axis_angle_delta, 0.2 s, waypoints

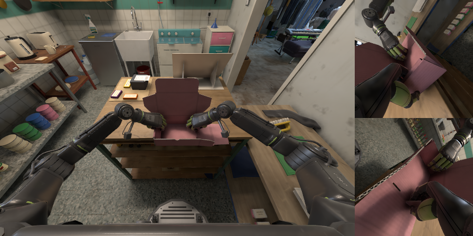R 508 -117 18, 34 -6 -94, -5 100 -9, 14, tips 13 43 122, 23 54 119, 4 90 125, -13 91 122, -27 83 109. L 496 110 29, 31 -6 -95, 1 100 -5, 17, tips 15 -33 122, 21 -64 124, 4 -66 123, -13 -66 121, -27 -69 109. Base. Head 0 48. Camera 93 2 564, 67 0 -74, 0 -100 0

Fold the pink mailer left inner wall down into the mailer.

right position: -0.1 -0.2 -2.0; rotation: -0.83 0.55 0.11 2.1; gripper: 0.0; thumb: 0.5 2.1 -1.0; index: -0.2 -1.1 -0.4; middle: 0.1 0.7 0.2; ring: 0.0 0.0 0.0; little: 0.0 0.1 0.0
left position: 0.1 -0.4 -0.8; rotation: -0.75 0.61 -0.26 0.6; gripper: 0.2; thumb: 0.3 -2.3 -0.8; index: 0.0 1.2 -0.4; middle: 0.0 0.2 -0.1; ring: 0.0 0.0 0.0; little: 0.0 0.0 0.0
base: 0.0 0.0 0.0
